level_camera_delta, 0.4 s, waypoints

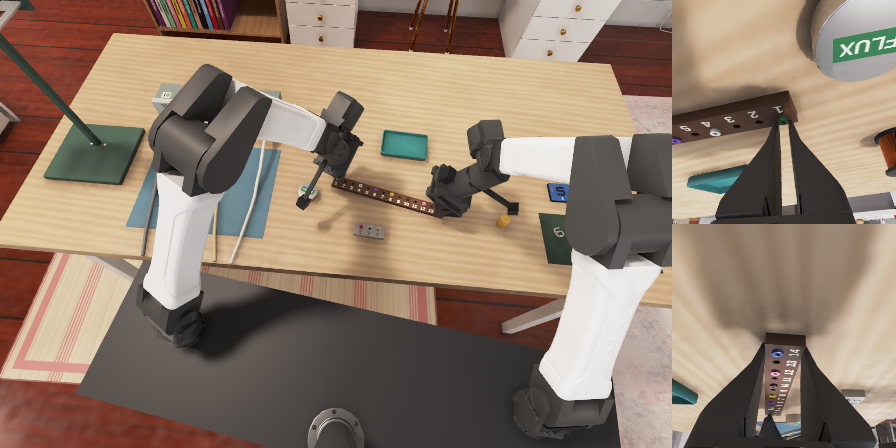R 250 709 394, -48 87 15, -32 -1 -95, 29. L 4 701 483, 24 87 42, -87 0 49, 8. Camera 726, 0 89 45, 100 0 0

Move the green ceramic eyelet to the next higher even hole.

R500500500500500500490 L501488500501500502495
